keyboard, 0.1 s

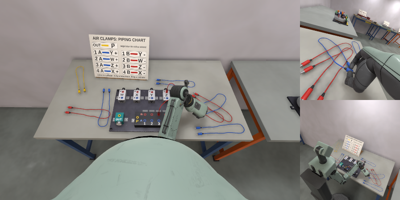R 287 739 413, 11 97 23, 90 0 -43, 0, tips 22 42 128, 25 68 131, 8 54 76, -13 52 68. Base. Head 0 56. Camera 782, 0 83 56, 100 0 0

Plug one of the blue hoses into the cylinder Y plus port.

> d4 r9 w7 q5
